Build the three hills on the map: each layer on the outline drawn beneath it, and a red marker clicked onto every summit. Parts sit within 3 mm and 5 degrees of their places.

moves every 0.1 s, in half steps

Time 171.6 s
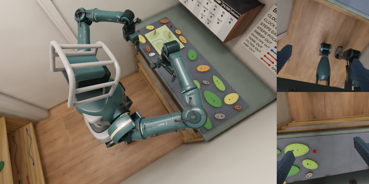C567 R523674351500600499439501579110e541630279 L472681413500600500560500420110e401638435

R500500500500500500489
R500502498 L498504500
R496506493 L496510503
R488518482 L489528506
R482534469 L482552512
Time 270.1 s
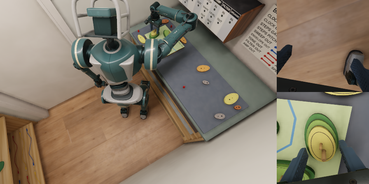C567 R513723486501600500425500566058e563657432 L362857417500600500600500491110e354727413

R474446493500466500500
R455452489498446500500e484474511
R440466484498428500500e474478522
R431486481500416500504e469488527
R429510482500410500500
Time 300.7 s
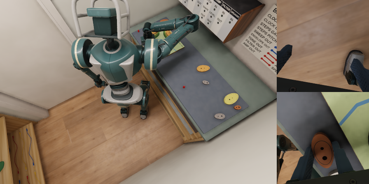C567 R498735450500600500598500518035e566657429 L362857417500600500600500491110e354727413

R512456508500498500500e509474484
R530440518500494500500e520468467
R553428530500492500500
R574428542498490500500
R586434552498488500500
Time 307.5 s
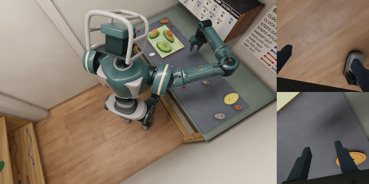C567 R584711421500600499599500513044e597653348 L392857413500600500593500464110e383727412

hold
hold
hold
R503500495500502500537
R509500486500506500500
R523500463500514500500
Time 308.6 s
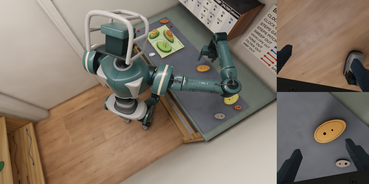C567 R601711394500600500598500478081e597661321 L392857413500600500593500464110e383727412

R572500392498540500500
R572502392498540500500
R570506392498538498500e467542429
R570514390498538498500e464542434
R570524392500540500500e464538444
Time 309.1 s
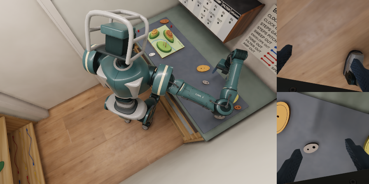C567 R621713364500600500582500443081e589672299 L392857413500600500593500464110e383727412

R572532390500540500500
R570538392498538498500
R567538397498538498500
R558532411498534498500e482512479
R547526429500526498500e490512490
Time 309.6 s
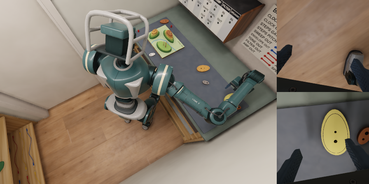C567 R638723336500600499558499419081e581678289 L392857413500600500593500464110e383727412

R530516457500516498500e495506495
R516508478
R507502493
R502500500500500500500
hold
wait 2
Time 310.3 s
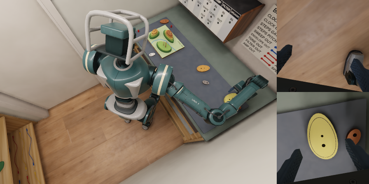C567 R641724332500600499554499416081e580679289 L392857413500600500593500464110e383727412

hold
R500500502
hold
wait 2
R496504499500500500497
R491512498500498500500
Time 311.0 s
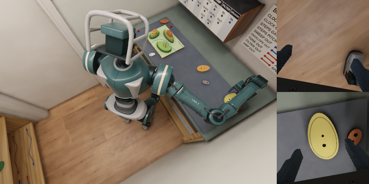C567 R640725332500600499554499416078e580679288 L392857413500600500593500464110e383727412

R493526497
R496540499500498500500
R498546498e496512499
R498544498
R500532500
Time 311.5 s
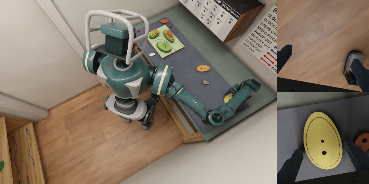C567 R639736331500600499555499417078e579681287 L392857413500600500593500464110e383727412

R500516500
hold
R500502500
R500500500500500500476
R500500500
hold
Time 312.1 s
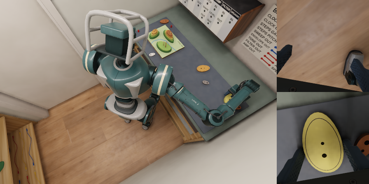C567 R639737331500600499555499417068e579681287 L392857413500600500593500464110e383727412

hold
hold
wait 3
R500498500
R496492503500498500500
R487476515500494500500
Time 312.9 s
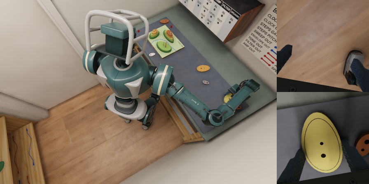C567 R639735332500600499556499417066e579680287 L392857413500600500593500464110e383727412

R473462530500488500500
R451448553500476500500e500500500
R431438575500466500500e505498505
R420434587500460500500e515490515
R413434595500458502500e525472524
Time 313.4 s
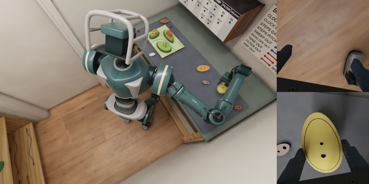C567 R622720350501600499577498436066e580679288 L392857413500600500593500464110e383727412

R410438600500456502500
R407446598500456502500
R407458598500456502500
R409472598500456502500
R410486600500456502500
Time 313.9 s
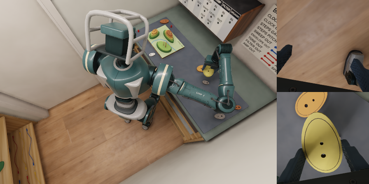C567 R598709377501600499596499473066e590669302 L392857413500600500593500464110e383727412

R410496600500456502500
R410500600500456502500
R409500598500456502500
R410500600502456500500e515454617
R410500600502458500500e504454624
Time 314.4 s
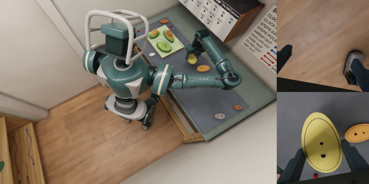C567 R573709404501600499599499514066e598658330 L393857413500600500593500464110e383727412

R410498600500458502500e493460628
R408502600500456502500e481468630
R410500600502456502500e468472627
R410500600502456502500
R410500600502456502500
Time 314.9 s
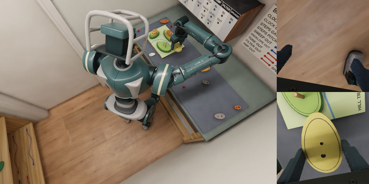C567 R549709430501600499585500553066e592650365 L392857413500600500593500464110e383727412

R413502595500458502500
R425508582502464500500
R440516567502472500500
R464518542502482502500
R482514522502490502500
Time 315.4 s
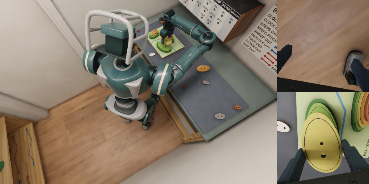C567 R533712447501600499568500573066e579651387 L392857413500600500593500464110e383727412

R494508509
R499502504500500500500
R500500502
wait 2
R502502500
R502504500
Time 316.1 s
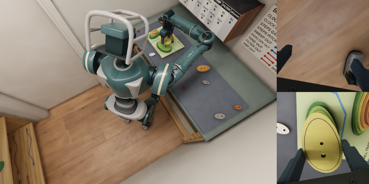C567 R533713448500600500568500574066e578651388 L392857413500600500593500464110e383727412

R500506500
R500506500
R500506500
R500506500
R500508500
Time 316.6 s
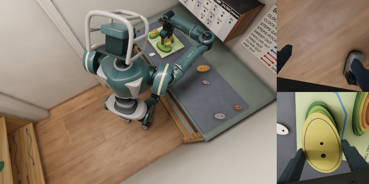C567 R533714448500600500568500574066e578652389 L392857413500600500593500464110e383727412

R500510500
R500510500
R500512500
R500512500
R500510500
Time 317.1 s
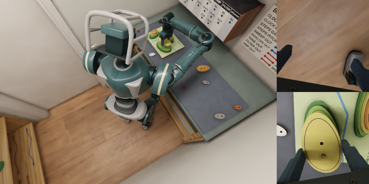C567 R533717448501600500568500574066e578653389 L392857413500600500593500464110e383727412

R500508500
R500510500
R500510500
R500510500
R500510500
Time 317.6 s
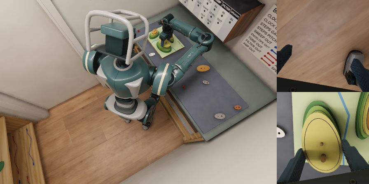C567 R533720448500600500568500574066e578655389 L392857413500600500593500464110e383727412

R500510500
R500510500
R500510500
R500510500
R500510502e496494503
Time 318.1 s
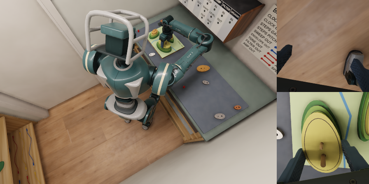C567 R533723448500600500568500574066e578656389 L392857413500600500593500464110e383727412

R500510502e496494503
R500510500e500502500
R500512500e502508500
R500510500
R500510502
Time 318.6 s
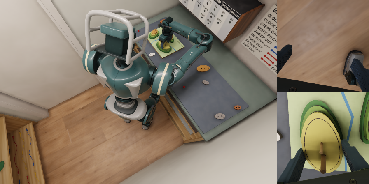C567 R533726448500600500568500574066e578656390 L392857413500600500593500464110e383727412

R500512502
R502510502
R502510502
hold
hold
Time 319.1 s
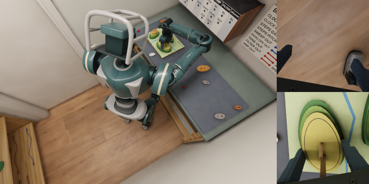C567 R533728448500600499567500574066e578658390 L392857413500600500593500464110e383727411

hold
R500500502500500500510
R500500502500500500509
hold
hold
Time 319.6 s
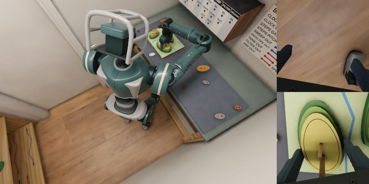C567 R533728448500600499568500574075e578658390 L392857413500600500593500464110e383727412

R500496498
R500492498
R502480498
R507466493
R520462478500498498500
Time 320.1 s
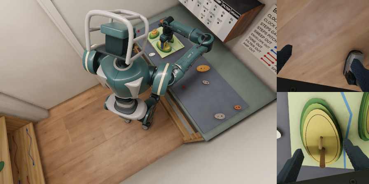C567 R534723447500600500567500574075e578656389 L392857413500600500593500464110e383727412

R538468456500494500500
R560480431500492500500
R577492413500490500500
R582500402500488500466
R586500399500488500500
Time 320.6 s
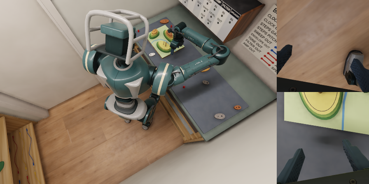C567 R552719425500600500560499580067e592655366 L392857413500600500593500464110e383727411

R586502399498488500500e538510374
R586504399498488500500
R588506399498488500500
R588510397498488498500
R588512397500488498500
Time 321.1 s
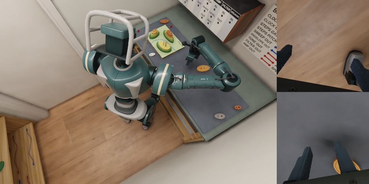C567 R576721397500600500551500586041e598661329 L392857413500600500593500464110e383727412

R588512399500488500500
R588512399498488500500
R588514401498488498500
R582512408498488498500e456532415
R566510422498490500500
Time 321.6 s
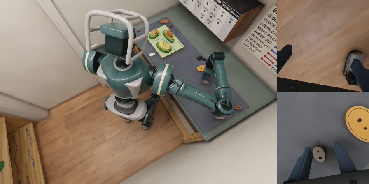C567 R598723371500600500541500591041e588670298 L392857413500600500593500464110e383727411

R548508446500494500500
R528504468
R512500487498498498500
hold
hold
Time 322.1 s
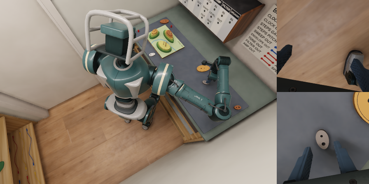C567 R603724365500600499539501592041e585672292 L392857413500600500593500464110e383727411

hold
R500506500
R500512500
R500526500
R500540498
R500546500
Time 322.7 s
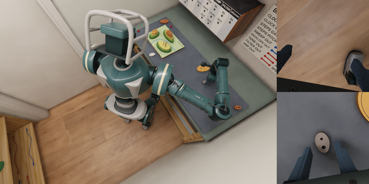C567 R603730365500600499539501592041e585671292 L392857413500600500593500464110e384727411

R500544500
R500530500
R500516500
hold
R500502500
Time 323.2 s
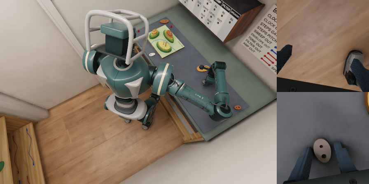C567 R603737365500600499539501592041e585671293 L392857413500600500593500464110e384727411

R500500500502500500475
hold
hold
hold
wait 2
R500498500
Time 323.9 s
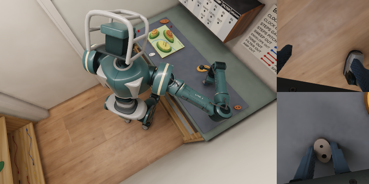C567 R603737365500600500539500592028e585671293 L392857413500600500593500464110e384727411

R499492504500502500500e500508502
R491478516500504500500
R482464534498506500500
R467452562498512500500
R454442587500518500500
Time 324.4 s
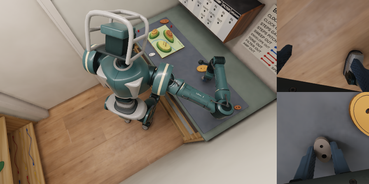C567 R599730373500600499544500590028e589670299 L392857413500600500593500464110e383727412

R445436603500520500500
R441438612500520500500
R439444614500522500500
R437450615502524502500
R439466614502522502500e506452623
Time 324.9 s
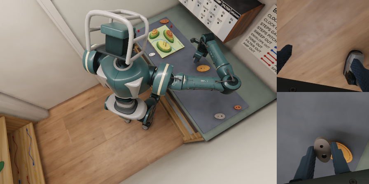C567 R584714403501600499562500579028e598660329 L392857413500600500593500464110e383727412

R439480614502522500500e494454626
R439490614502524500500
R439500614500522500500
R440502616500522500500
R440502616502522500500
